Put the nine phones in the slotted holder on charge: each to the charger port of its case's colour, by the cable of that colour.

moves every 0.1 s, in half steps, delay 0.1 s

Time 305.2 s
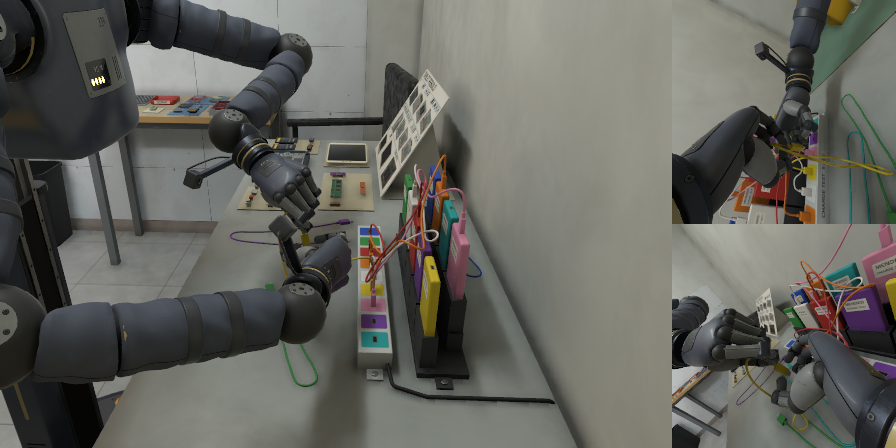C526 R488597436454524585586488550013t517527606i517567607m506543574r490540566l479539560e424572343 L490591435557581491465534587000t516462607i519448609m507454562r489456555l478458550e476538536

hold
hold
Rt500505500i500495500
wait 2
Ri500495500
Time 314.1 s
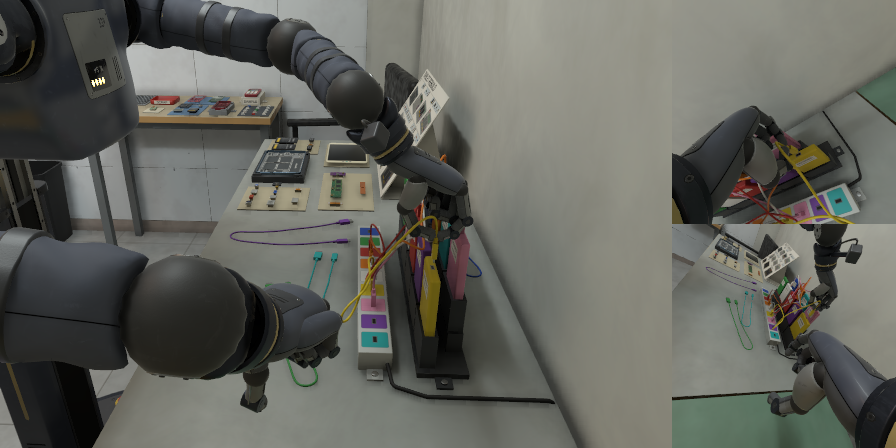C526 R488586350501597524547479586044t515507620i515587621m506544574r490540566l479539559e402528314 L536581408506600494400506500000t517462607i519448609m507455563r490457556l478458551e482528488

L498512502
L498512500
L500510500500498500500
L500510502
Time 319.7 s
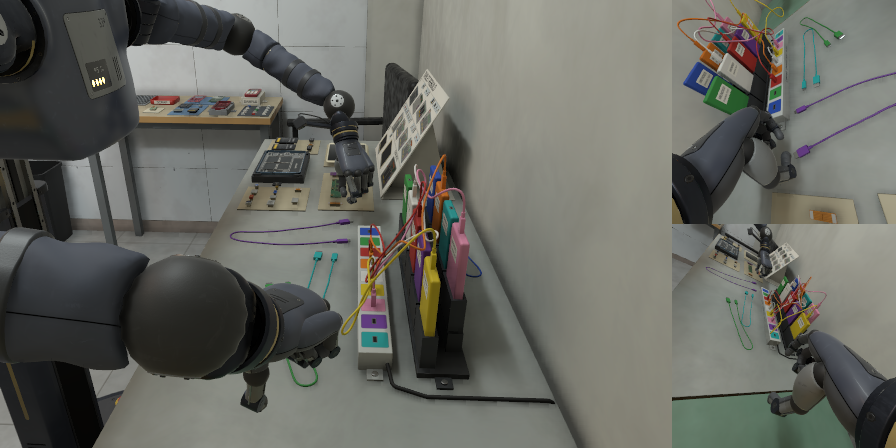C526 R488586350501597524547479586044t515507620i515587621m506544574r490540566l479539559e402528314 L508617524500600500467501594011t517471606i517435608m506457574r490459566l478461559e440532579

hold
hold
L500514500i500502499
L500530500500502500500t500497498i501505498m500500499r500500499l501500499
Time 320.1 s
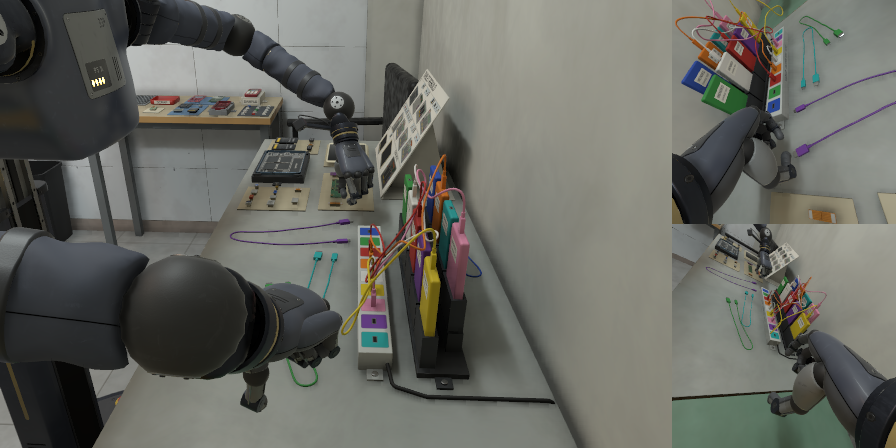C526 R488586350501597524547479586044t515507620i515587621m506544574r490540566l479539559e402528314 L508618524500600500467500594010t517471606i517435608m506457574r490459566l478461559e440532579

L500546500500504500500t500500499i500502499m501500500r500501500l501500500
L502552500500504500500t500501501i500499501m500500501
L500548500t500501501r500500501l500500501
L500536500
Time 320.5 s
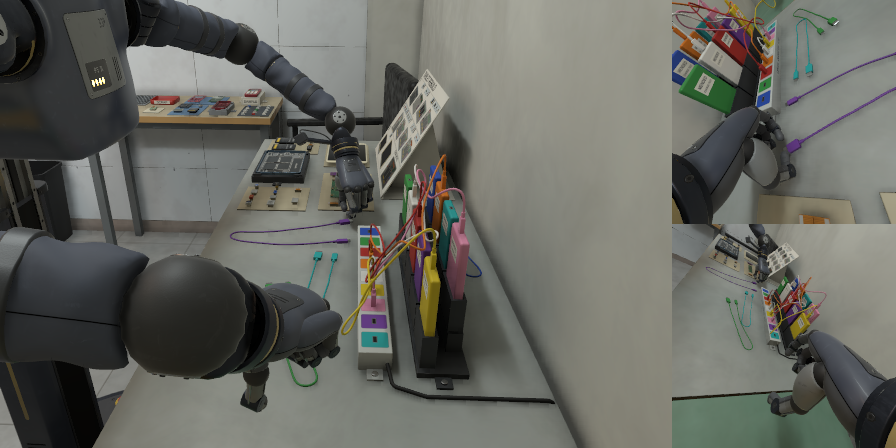C526 R488586350501597524547479586044t515507620i515587621m506544574r490540566l479539559e402528314 L508628524500600499469501595010t517471606i518436608m506457574r490460566l479461559e443538576

L500524500502500500500
L500516498
L500508500
hold
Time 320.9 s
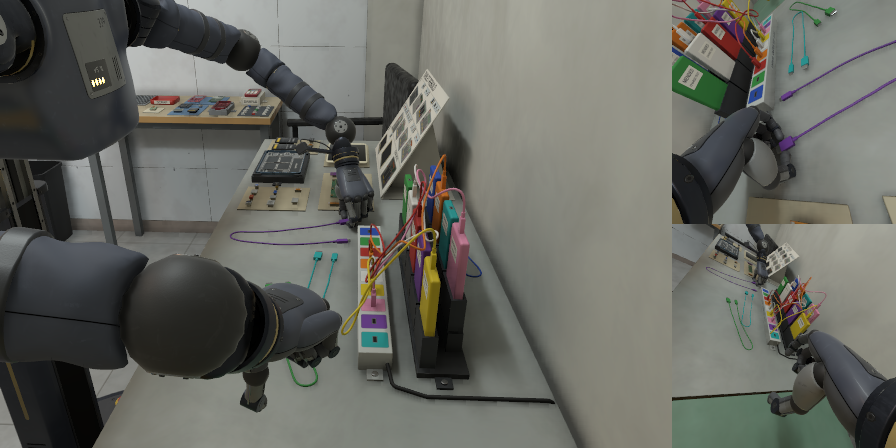C526 R488586350501597524547479586044t515507620i515587621m506544574r490540566l479539559e402528314 L508631523500600500469500595009t517470606i518436607m506457575r490460566l479461560e443540574

hold
Rt501502498i500496494 Lt500496500i500503501
Rt501510490i501488487 Lt500495500i500504501
Rt501512487i501489488
Rt501510490i501490494 Lt500499500
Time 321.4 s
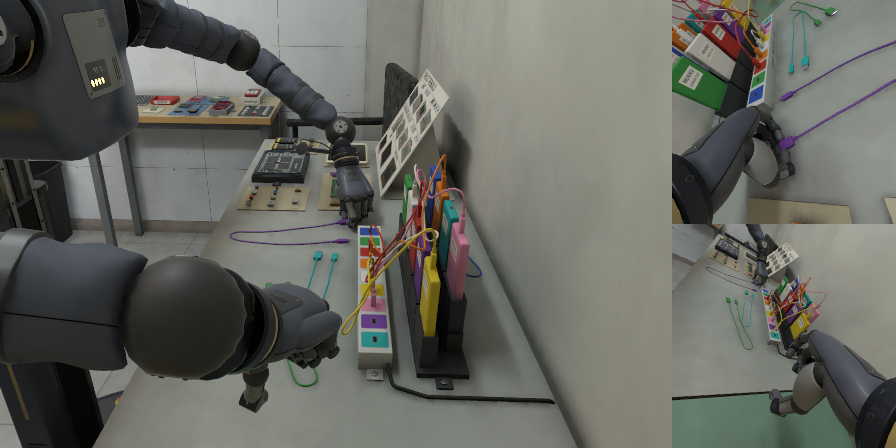C526 R488586350501597524547479586029t516516611i516576609m506544574r490540566l479539559e402528314 L508631523500600500469500595005t517467606i518438608m506457575r490460566l479461560e443540574

Rt501507495i501492498 Lt501496497i501506497m500500498r500500499l500500499
Ri501495500 Lt501489494i502512494m500500497r500500497l500500497
Ri500496500 Lt502484491i503516491m500500497
Ri500498500 Lm500500497r500500497l501499497
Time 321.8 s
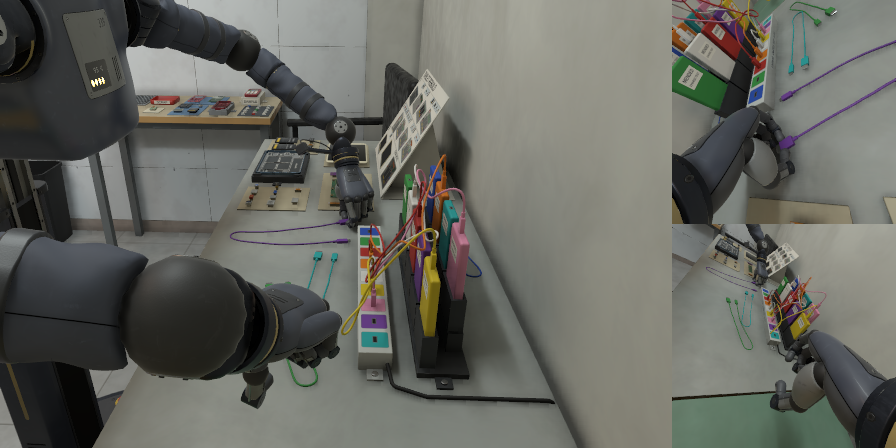C526 R488586350501597524547479586018t517523606i517569608m506544574r490540566l479539559e402528314 L508631523500600500469500595004t518466606i519439607m506457572r490460564l478461557e443540574

Rt500501500 Lt502483491i503517491m500500497r500500497
Rt500499500 Lm500500497l501499498
Rt500504499i501495498m500500499r500500499l500500499 Lm500500497r500500497l500500498
Rt501503500i500499500m500499500r500500501l500500501 Lt502483490i503517490m500500497l500500498
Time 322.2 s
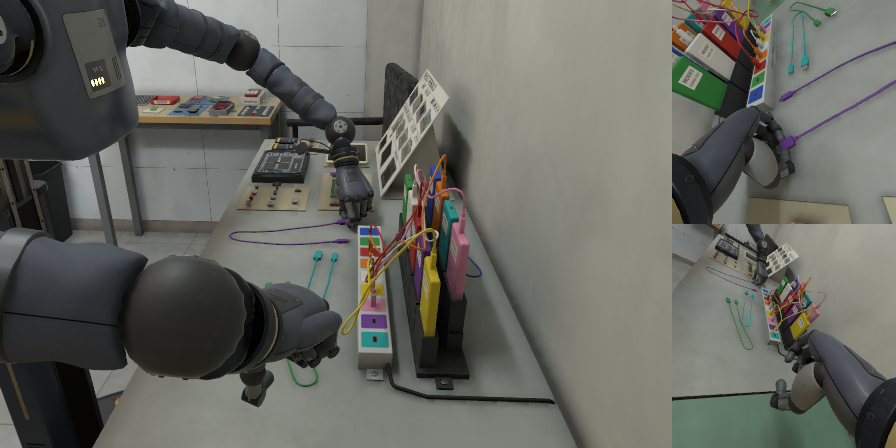C526 R488586350501597524547479586016t517524606i517566607m506544574r490540566l479539559e402528314 L508631523500600500469500595003t518466606i518439607m506457568r490460561l479459555e443540574

R502500504t501504499i501497499r500500499l501500500 L500504504m500500497r500499497l500500498
R501498516500500498500t500501501i499503501m500500501r500500501l500500501 L500498504
R498494534500500496500 L500490502m500499497r500499498l500499498
R495490554498502494500 L500478502e500482506
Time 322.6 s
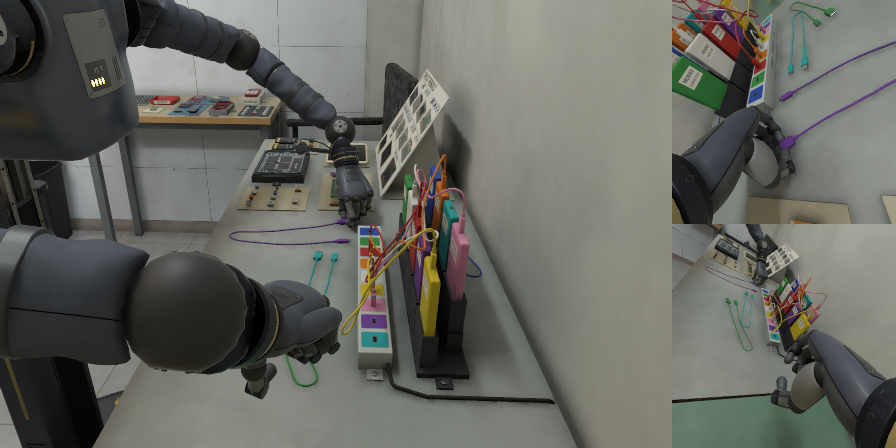C526 R488586354503597523547478586013t517527607i517567608m506543574r490540566l479539560e402528314 L508631524500600500469500595004t518466606i518440608m506456565r490459558l478459552e443540575

R494490570497504490500 L500468502e500476508
R494488580497504488500 L500456500498500500500m500499499r500499499
R494488584495504486500 L500444498496500504500
R493486589495504484500 L500428494488498509500
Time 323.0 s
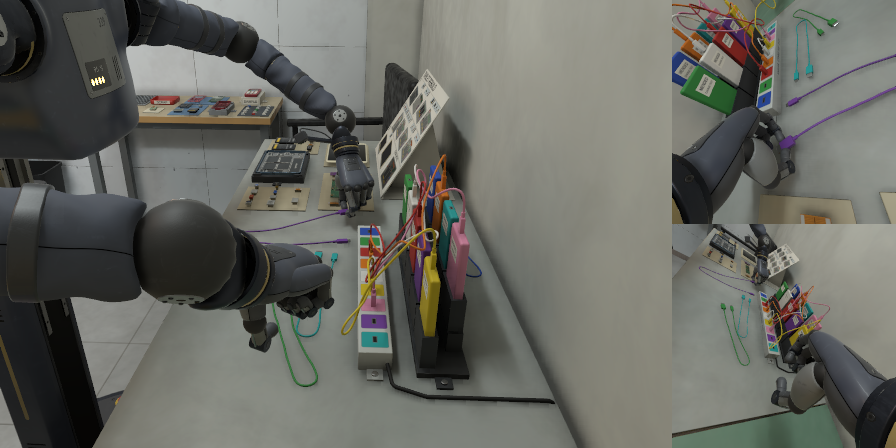C526 R487584370511597520547477585014t517527607i517568608m506544574r490540566l478539560e400525313 L508622524499600499469501595004t518466606i518440608m506455563r490458557l478458551e442534577

R493486589497504482500 L499416484483496513500
R493488589495504480500 L494418460475494517500
R493488589495506480500 L488432433469494522500
R493488589495506480500 L485458413463492526500e519510487
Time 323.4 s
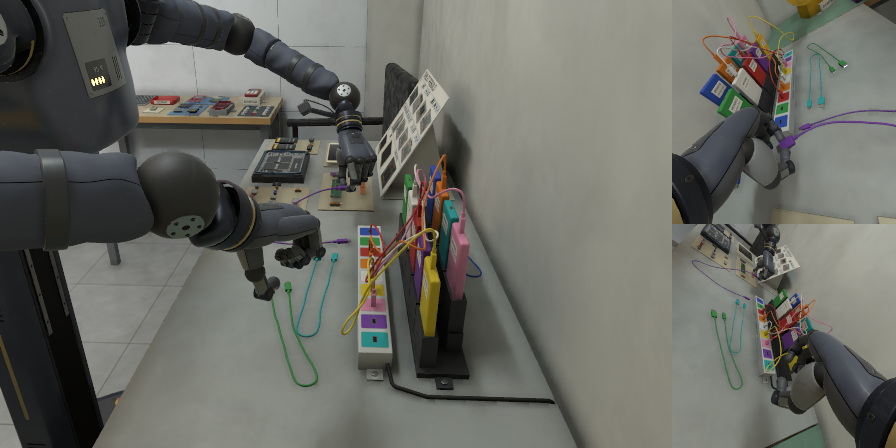C526 R486581389525596516547474584014t517527607i517568608m506544574r490540566l478539560e402527314 L506605515488598482464513593004t518466606i518440608m506455563r490458556l478458551e441532578

R497488586495504480500e527544511 L483478403461492526500
R508488586495504480500 L483490401461492528500
R522486583495506480500 L483492401459492528500
R530488581495508480500 L483494401459492528500e510564469
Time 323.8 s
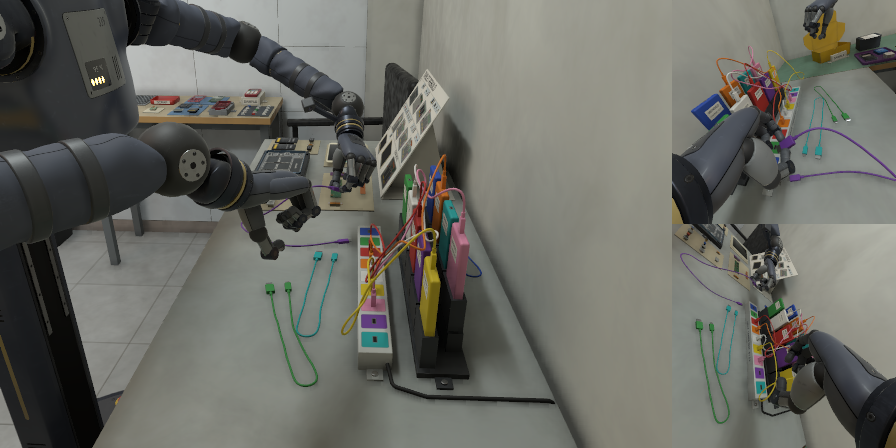C526 R488578407538592511546471584014t517527607i517568608m506544574r490540566l478539560e410541318 L502601493471584454455530584004t518466606i518440608m506455563r490458556l478458551e446538574

R532488580495506480500 L483496403459490528500e500578464
R524490583495504482500 L481494401461490528500e492588458
R512492585495504484500 L481494399461492526500e485594449
R499500586495504486500 L478494395463492524500e481598441
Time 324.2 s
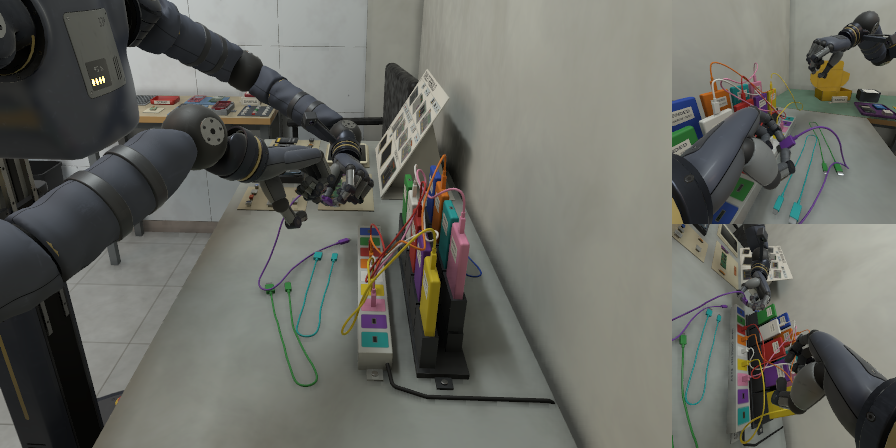C526 R493576424550587507545468583014t517527607i517568608m506544574r490540566l478539560e422562333 L497599471459560431443542571004t518466606i518440608m506455563r490458556l478458551e445556565

R488504585497504486500 L478494395465492522500e474596433
R476510569497504488500 L481494405473494517500e474584431
R469514550498502492500 L484494419479494515500e477566437
R478516533498502494500 L487496439487496511500e481548451
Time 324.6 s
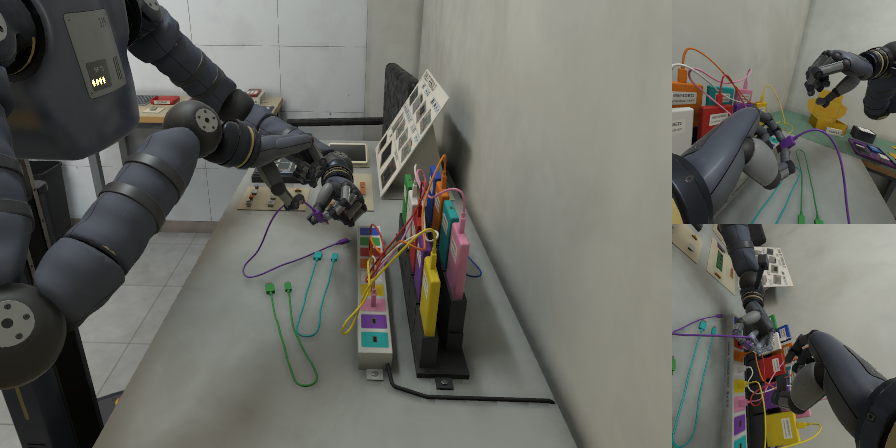C526 R489577439556582504544466583014t517527607i517568608m506544574r490540566l478539560e426575347 L493596450456538419433546558004t518466606i518440608m506455563r490458556l478458551e440574551

R491516524 L490498458492498504500
R499510514500500498500 L497498478
hold
hold
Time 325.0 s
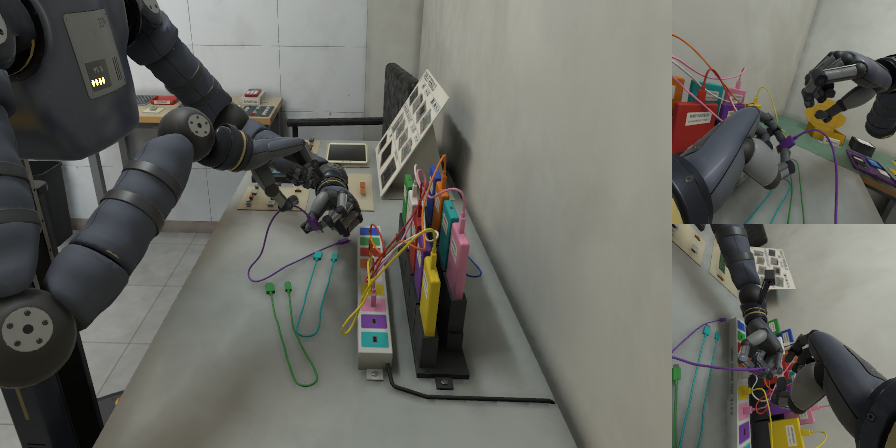C526 R488579443558581503544465583014t517527607i517568608m506544574r490540566l478539560e425578351 L492596444456535417432547556004t518466606i518440608m506455563r490458556l478458551e439578546

L498500500
hold
hold
hold
hold
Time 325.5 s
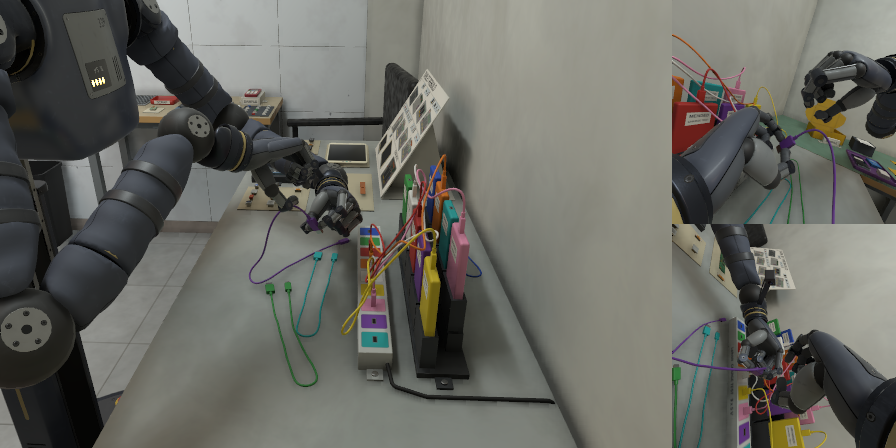C526 R488579442558581503544465583014t517527607i517568608m506544574r490540566l478539560e425578351 L492596444456535417432547556004t518466606i518440608m506455563r490458556l478458551e439578546

R508514504498498502500t501505500i501496500
R514528507498496504500i501495500
R517540511498494504500i500495500 Lt500483490r500499499
R511546513498494504500t500500499i500498499r500500499l501500499
